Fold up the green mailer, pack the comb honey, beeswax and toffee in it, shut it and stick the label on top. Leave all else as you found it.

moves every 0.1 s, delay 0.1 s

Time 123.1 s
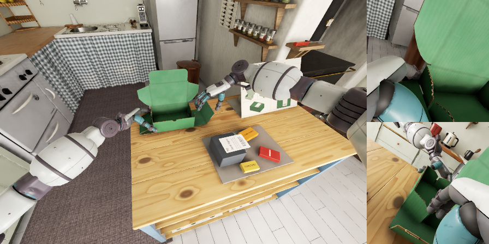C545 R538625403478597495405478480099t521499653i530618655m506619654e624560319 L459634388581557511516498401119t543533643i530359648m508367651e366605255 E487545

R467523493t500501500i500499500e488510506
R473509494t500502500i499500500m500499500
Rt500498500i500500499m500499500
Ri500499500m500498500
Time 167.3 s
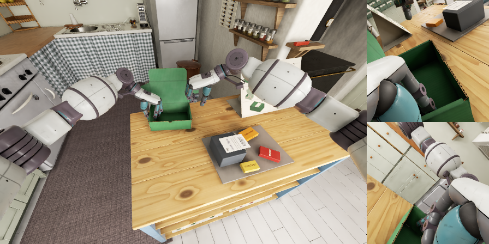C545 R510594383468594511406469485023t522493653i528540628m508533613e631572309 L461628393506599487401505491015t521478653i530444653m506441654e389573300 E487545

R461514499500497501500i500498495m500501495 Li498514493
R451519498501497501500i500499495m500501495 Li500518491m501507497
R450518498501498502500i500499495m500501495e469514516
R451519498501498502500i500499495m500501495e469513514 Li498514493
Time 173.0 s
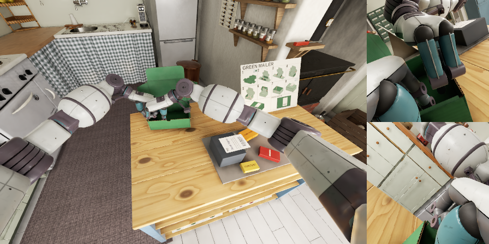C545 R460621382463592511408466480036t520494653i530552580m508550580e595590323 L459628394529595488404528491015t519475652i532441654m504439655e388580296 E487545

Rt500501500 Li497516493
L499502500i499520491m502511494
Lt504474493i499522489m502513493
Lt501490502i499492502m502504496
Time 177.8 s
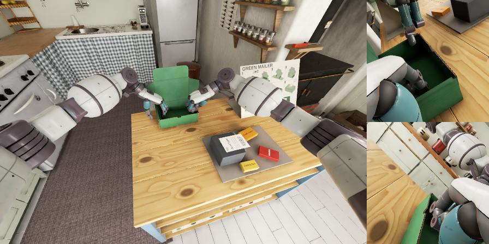C545 R513620396465593509411470466000t506537652i530552580m508550580e619585316 L462630398495599486402492484041t522469653i530407653m506408653e394569307 E487545

R500501508 Li497512499m498511498
R499504507497500504500 Li499513499m499511499
Li499515499m500512499
Li500517498m501514498
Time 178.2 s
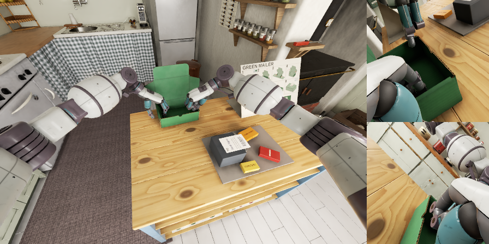C545 R511618395464593509412470464011t509519654i530552580m508550580e617584315 L463630397503599487401501484038t522467654i528408655m504410655e393572303 E487545

Li500519498m501515497
R505508503 Li501519497m501515497
R498505501 L495504502499495503500i501519496m501515496
R488500499e496499502 L502503503498489505500i501520496m502515496
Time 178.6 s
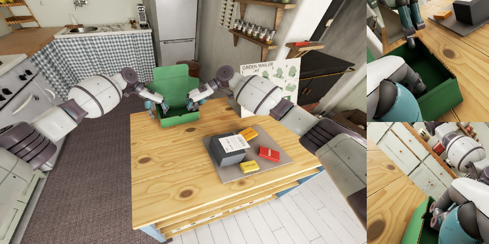C545 R510618395464593509412469464014t508517654i530552580m508550580e617584315 L464630397502599487402500482034t522467654i528413655m504414655e392572303 E487545

R479497498e492499505 L506503505498488505500i501519496m502514496
R475495498e490501506 L508503505499494504500m501510497
R477490497e490500507 L508504503499498504500i501506498m501504498
R481480497e492495507 L507503502498500506500i501500500m500499500
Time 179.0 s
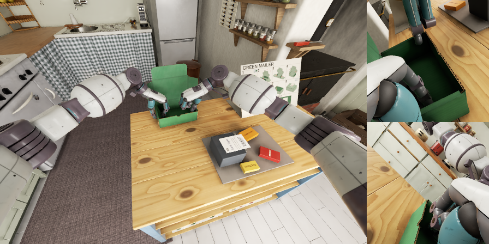C545 R501615393463593508412468465034t513496652i530552580m508550580e613584317 L467631398497599484404493472021t522470654i529430652m506428651e394570304 E487545

R488474498e496491506 L505504501498501507500t500497499i501496501m500494502
R495473500 L505505500498501507500t500496499i500494502m500491503
R500474501 L504505501498501507500i500493502m500492503
R501474501 L503505501498501507500t499496499i500493501m500495501
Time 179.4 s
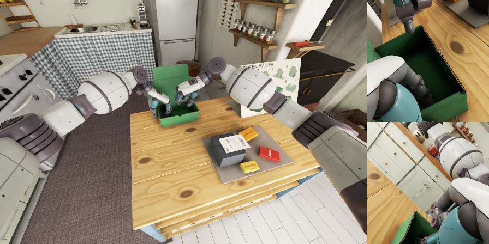C545 R498604393463593508412468466034t513496652i530552580m508550580e612580320 L468633399487597481405482474027t522468653i530424654m506419654e399567307 E487545

R501481500 L503503501499501505500i500494501
R500491500 Li500495500
R500498500
Li500499500
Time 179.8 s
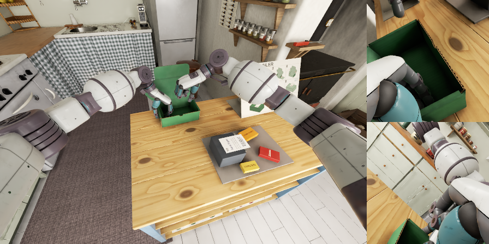C545 R498599393463592508412467466034t513496652i530552580m508550580e612578320 L469633399483597481406478475029t521466653i530417654m506417654e401566309 E487545

R500501500 Lt500499500
hold
hold
R499500499 L499501499t501500500
L498501499
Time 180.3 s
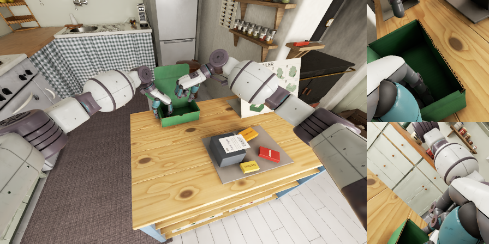C545 R498599393463592508412467466035t513496652i530552580m508550580e612578320 L469633399483597481406478475029t521466653i530417654m506417654e401566309 E487545

Lm499500500
Lt500501500
hold
L501500500t500499500i500501500
L502499500t500496500i500504500m501499500
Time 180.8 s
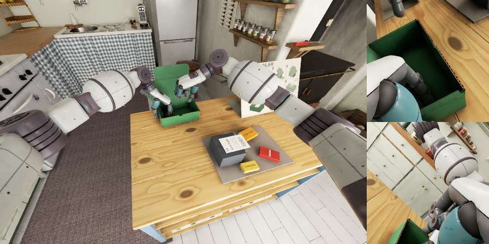C545 R498599393463592508412467466034t513496652i530552580m508550580e612578320 L468633399483597481406478475030t521467653i530417654m505417654e400566308 E487545

L502498501
Lt500499500i500499500
L500499500t501488497i500507498m500505499
L499499499t502476492i500515495m500509497
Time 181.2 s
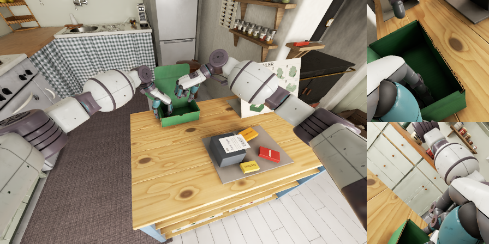C545 R498599393463592508412467466034t513496652i530552580m508550580e612578320 L469633399483597481406478475029t521466653i530418655m506416654e401566309 E487545

L498499499t503468488i499521493m500511496
L498499500500500499500t503470489
L498500500500500498500t503472490i499519494m500510497e497498499
L498500500500500498500t503479492i500519493m500509497
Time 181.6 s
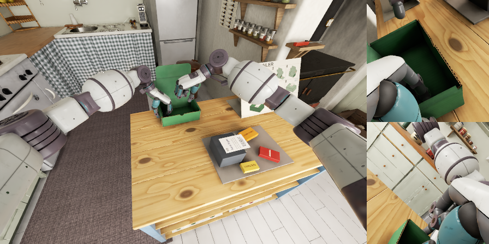C545 R498599393463592508412467466035t513496652i530552580m508550580e612578320 L468632399484597481406479474013t521455650i529423653m506421653e400566308 E487545

L498499499501500498500t503483494i500517494m500506499
L499500499501500498500i500518493m501507498
L498499500501500498500t503481493
L499499500t503480492i500519493m500508497
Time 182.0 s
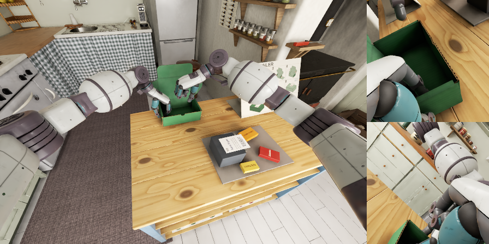C545 R498599393463592508412467466034t513496652i530552580m508550580e612578320 L468632398487597482405483474005t522451650i529426653m506425652e398566307 E487545

hold
hold
Li500520492m501509496
hold
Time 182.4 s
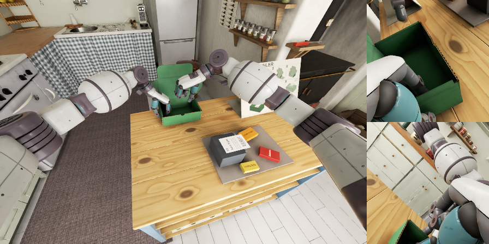C545 R498599393463592508412467466034t513496652i530552580m508550580e612578320 L468632398488598482405483474005t522451650i529427653m505425653e397567307 E487545

hold
R494504494499501500500 L497501497500501498500
R487507487498501501500 L493502493501501496500
R484509484498501501500e501506497 L490504489502502494500
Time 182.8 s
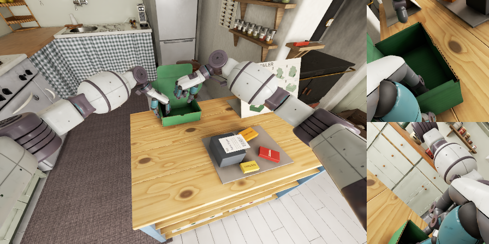C545 R495601390462592507412466467034t513496652i530552580m508550580e612580319 L466632397490598483404486475004t522451650i530427653m506426653e395568305 E487545

R484508484498502501500e502505497 L489503487502502492500
R485508484498502501500e501506497 L489502488502502491500
R483511485498501501500e498508497 L490500489502503492500t502480493m500510496
R473520488499501501500e488512500 L492501489501503493500
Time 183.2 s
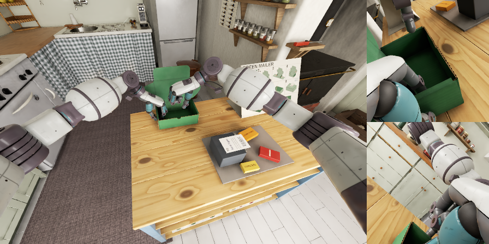C545 R489604384461592505411465470035t513496652i530552580m508550580e612582319 L463633392501599486402498478004t522450650i530427653m506426653e387573299 E487545

R462530490e478517503 L492500492501501494500
R456535491e472519505 L495501495500501496500
R459532492e473518505
R475520495e483511502
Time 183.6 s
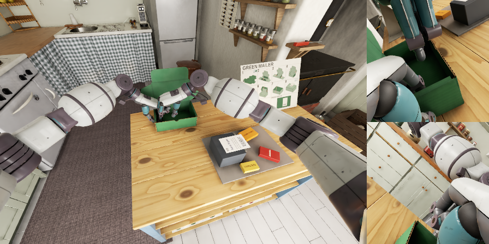C545 R474616381461592504411464471034t513496652i530552580m508550580e604587320 L461633390506599487402504480004t522450650i530427653m506426653e384575296 E487545

R491508498e494504500
Li499520492m500511495
hold
hold
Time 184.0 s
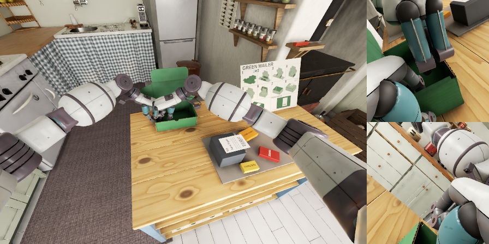C545 R469620380461592505411464471035t513496652i530552580m508550580e599590321 L461633390506599487402503480004t522450651i531427654m506426653e384575296 E487545

hold
R500499500
L500501500
hold
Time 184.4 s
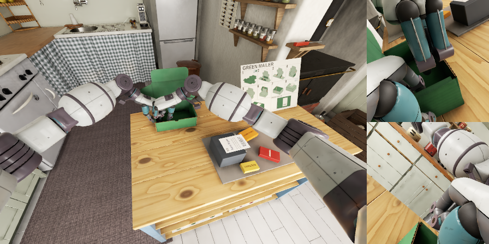C545 R469619380461592505411464471035t513496652i530552580m508550580e600590321 L461633390506599487402503480004t522451651i531427654m505426653e384575296 E487545

Lt501481492m501511494
hold
hold
R495507500500499500500
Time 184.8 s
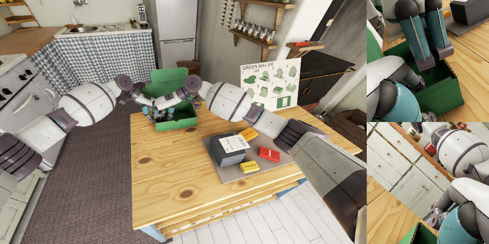C545 R469619380461592505411464471034t513496652i530552580m508550580e600590321 L461634390506599487402503480004t522451651i531427654m506427653e384575296 E487545

R490514500500498500500
R490520499
R493519500500499500500
R497516500
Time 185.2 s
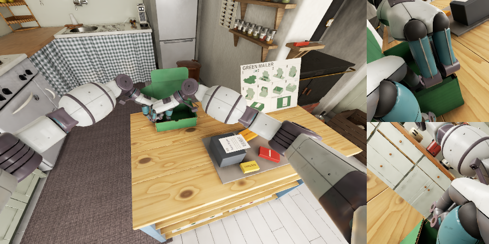C545 R466625380461592504412464469035t513496652i530552580m508550580e597593321 L461634390506599487402503480004t522451650i531427654m506427653e384575296 E487545

R498511500 L500500500t501482493
R499510501
R499513501
R500516501 Lm501512493
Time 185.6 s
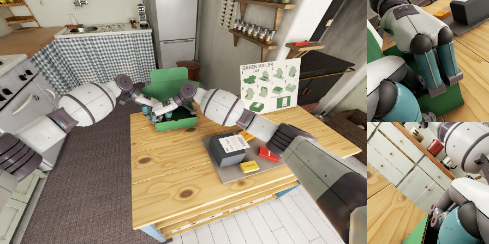C545 R465628381460592504412463469035t513496652i530552579m508550580e594595321 L460634390506599487402503479004t522451651i531428654m506427653e384575296 E487545

R500519502
R500520502
hold
hold
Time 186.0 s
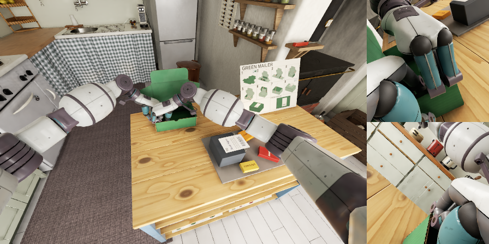C545 R465629381460592504413463469034t513497652i530553579m508550580e594596321 L460634391506599487402503479004t521451651i531428654m506427652e384575297 E487545

Rt500501500
hold
Lt501486495i499515494m501509495
R499520502 Lt500495499i499505499m500503499
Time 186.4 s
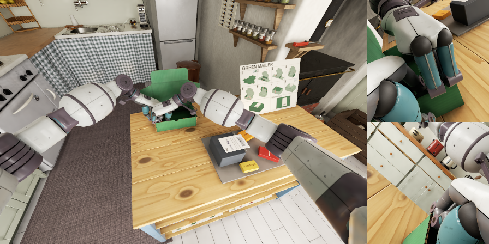C545 R465629381460592504412463469034t513497652i530553579m508550580e594596321 L460634391506599487402503479004t521451651i531428654m506427652e384575297 E487545

R499521502e499504498 Lt500501500i500499500m500499500
R498522502
R498523502 Lm500499500
Lt501500500i500500499
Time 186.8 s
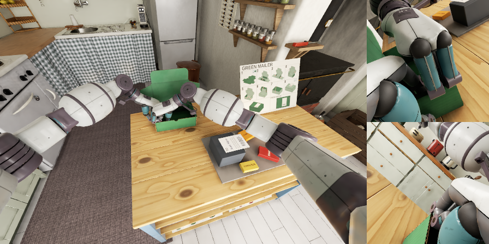C545 R465629381460592504412463469033t512497652i530553579m508550580e594595322 L460633391506599487402503480008t520454651i531426654m506425653e384575297 E487545

hold
Rt498501500
Rt496502500 Lt501499499
Rt495502500 Lt501498499i500500501
hold
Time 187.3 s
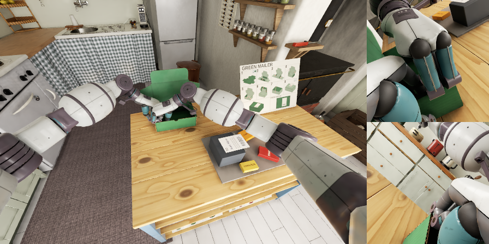C545 R465629381460592504412463469033t511498652i530553579m508550580e594595322 L460633391506599487402504480009t521454651i531426653m506425653e384575297 E487545

L499503504
L499504505
L499504505
Lt500498499
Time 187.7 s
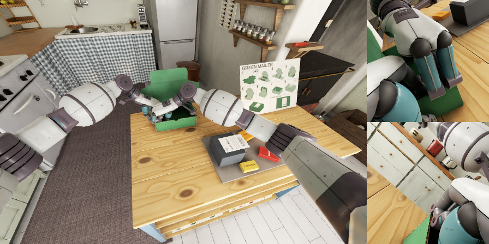C545 R465629381460591503413463469032t507499652i530553579m508550580e594595322 L460633391506599487402504480008t522454651i531426654m506425653e384575297 E487545

Rt497501500
Rt497501500
R500522502t498501500 Lt499499500i500499500m500499500
R503507502t501500500i500500501 Lt499504500i500495500m500495500
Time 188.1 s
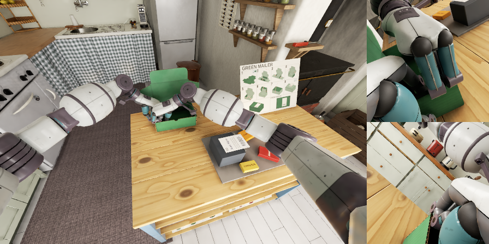C545 R465629381460591503413463469030t505500652i530553579m508550580e594595322 L460634391506599487402504480008t522454651i531425654m506425653e384575297 E487545

R508486503501499499500t502499500 Lt499513502i500490500m500490501
R514467504t502498500e514483505 Lt500518502i500488500m500488501
R521452504t505495501i500496515m500499521e518476506 Lt500514502m500491501
R528454504t509491500i500509552m499511549e520478502 Li499496500m500496501
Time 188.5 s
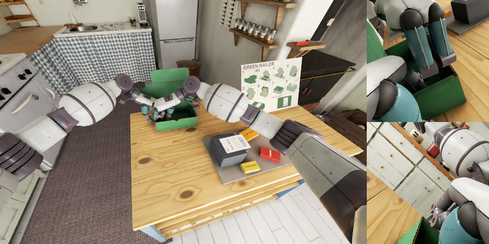C545 R471617381461592504412464468031t508498653i530551583m508548584e600589321 L461634390507599486402504480036t521469653i531413654m506413654e385575296 E487545

R534460506500499500500t511489499i500526563m499532560e521481499 L500498499
R537467510499500500500t509492499i500549553m498545547e523483497 L501484496505499501500
R538469511499501500500t506495499i500547526m499539524e524484496 L502464492511499502500i500499500
R540469511499503501500i500539510m500531510e525485493 L505449490515498503500
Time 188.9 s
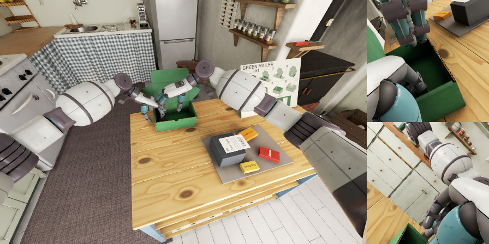C545 R486602384460592504412464468083t519488652i530593653m506590649e609581320 L461626389505600494402504479040t521472653i530412654m506412654e379572293 E487545

R541470512498506502500i500521502m500528505e527486490 L510449489514495503500
R543474514498508503500t501499500i500514500m500521503e528487488 L520464495509490503500
R543477517498509503500i500507499m500512501 L528483503503485501500
R543477518498509503500m500505500 L533494508499482500500
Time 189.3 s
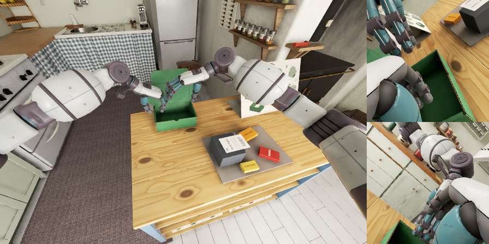C545 R501591390458590506411460477110t521486652i530616655m506617654e618577318 L466611388500600509405503469040t521472653i530412654m506412654e373566291 E487545

R542476518497509503500 L533496509499481500500
R537474518497511503500i499501500e521487489 L533497508499481500500e514492515
R529472521496513504500t500501500e517486492 L531500507500482500500
R514473524496515505500 L524516508500486500500
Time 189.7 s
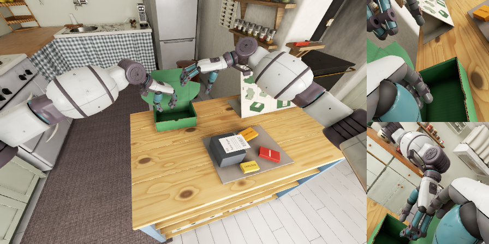C545 R519578398454588510411454495113t521486652i530619655m506620654e629571311 L481609391498600506419502442040t521472653i530412654m506412654e379562297 E487545

R498477526495516505500t500502501 L513537508500491500500
R487480527494516505500t500502501 L504535506
R482479528494516506500t500503501 L500517503
R482479526495516506500t500503501
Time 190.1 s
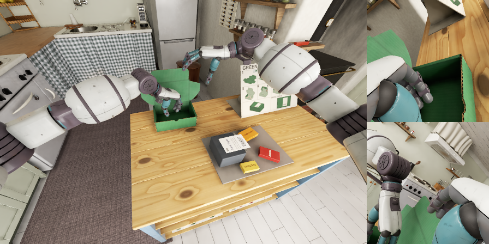C545 R517569408450586512416449516111t521488652i529619655m506620654e629569312 L485620393497600506424502435040t521472653i530412654m506412654e383567298 E487545

R484480524495516506500t500503501e493491509
R489485516497511504500t500503500
R495494507499505502500t500503500
Rt500502500
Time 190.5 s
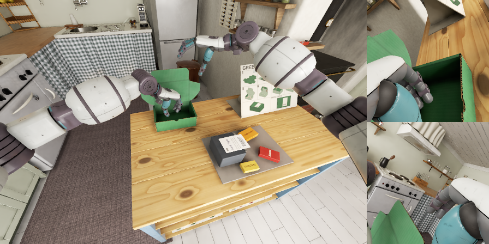C545 R512562417447583516424445534106t522493654i529619655m506620654e625566316 L485620393497600506424502436040t521472653i530412654m506412654e383567298 E487545

Rt500502500
R500501500t500502500 L500500500
Rt500502500
L500500500
R499502500 L500499498
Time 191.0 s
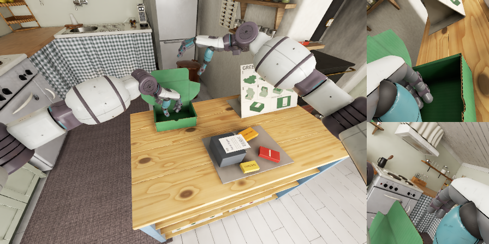C545 R512562417447583517424445534103t522496653i529619655m506620654e625566316 L485620393497600506424502436040t521472653i530412654m506412654e383567298 E487545

L501498498
hold
hold
hold
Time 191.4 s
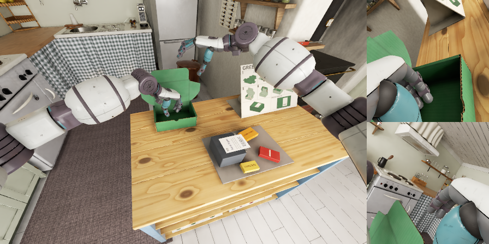C545 R511562417447583517424445534103t522496653i529619655m506620654e625566316 L485620393497600506424502436040t521472653i530412654m506412654e383567298 E487545

R493515501 L500505500t501504500i500497500m500496500
R485529502500501500500 L500510500t501507500i500493500m500493500
R480537504 L499514501t500510500i500490500m500490500
R480534504e490515501 L499512502t500511500i500489500m500489500
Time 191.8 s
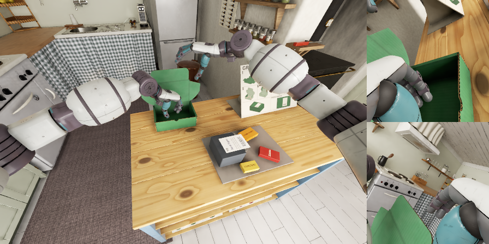C545 R506572418447583517424445535103t522496653i529619655m506620654e622571316 L485623393497600506424502436053t521478653i530405654m506405654e383569298 E487545

R484530503501501501500e491512501 L500512501t500512500i500489500m500489500e501501501
R487523501 L500512500500501500500t500512500i500489500m500489500e502502501
R494513500 L500512501t500509500i500492500m500492500
R498505500500500500500 L500512501
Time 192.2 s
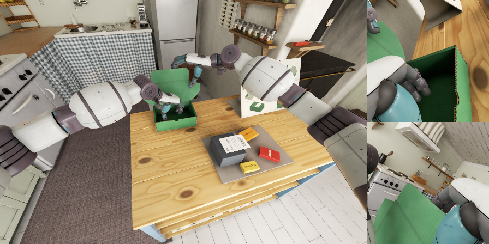C545 R501582419446582518425444535103t522496653i529619655m506620654e619575317 L485628393497600506423502436080t521492653i530392654m506392655e384570297 E487545

L500512501
L500511501500501500500
L500507501
hold
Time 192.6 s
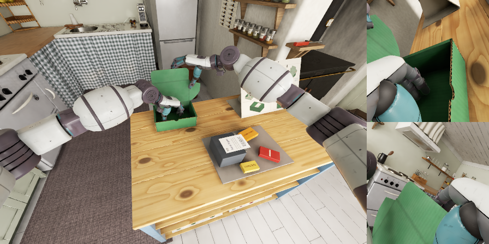C545 R501582419446583518425444535103t522496653i529619655m506620654e619575317 L485632394497600506422502437083t521494653i530390654m506390654e385573297 E487545

hold
hold
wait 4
R500499500e502494501
Re507483502
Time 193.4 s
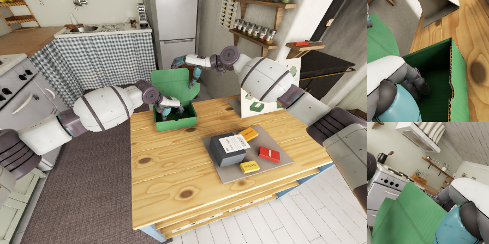C545 R501582419446582518425444535103t522496653i529619655m506620654e620574317 L485632394497600506422502437083t521494653i530390654m506390654e385573297 E487545

R500499500e510475503
Re509474503
Re507476503
Re507476502
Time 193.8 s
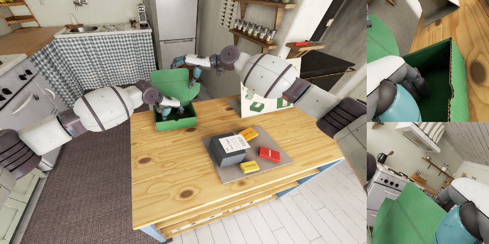C545 R501582419446583518425444535103t522496653i529619655m506620654e623567318 L485632394497600506422502437083t521494653i530390654m506390654e385573297 E487545

Re506475503
R500500500e505475503
Re504476502
Re502476503
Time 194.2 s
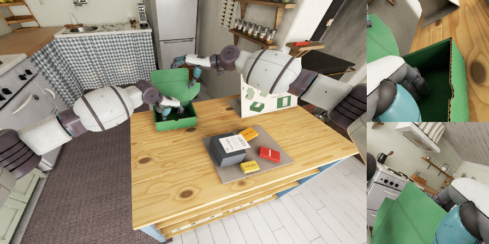C545 R501582419446582518425444535103t522496653i529619655m506620654e626554319 L485632394497600506422502437083t521494653i530390654m506390654e385573297 E487545

Re502478502
R501501500e501482502
Re501489501
hold
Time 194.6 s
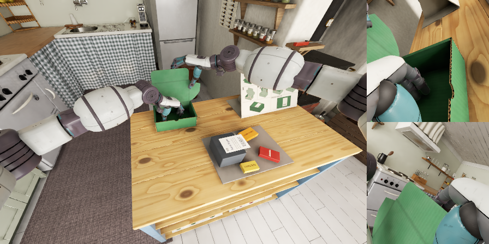C545 R501582419446582518425444535103t522496653i529619655m506620654e626546320 L485632394497600506422502437083t521494653i530390654m506390654e385573297 E487545

hold
hold
hold
R499500501500497500500 L499506500
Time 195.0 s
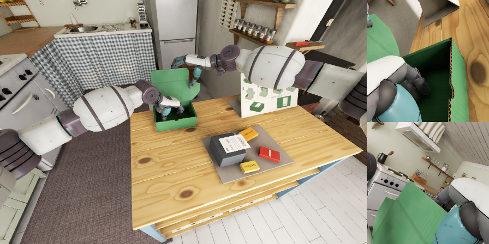C545 R501582419446582518425444535103t522496653i529619655m506620654e626546319 L485632394497600506422502437083t521494653i530390654m506390654e385573297 E487545

R499500502500494501500 L499512500
R498501503500492501500 L500516501
R498500503500491502500e487517506 L500515502
R499500501500485503500e479528509 L500515500
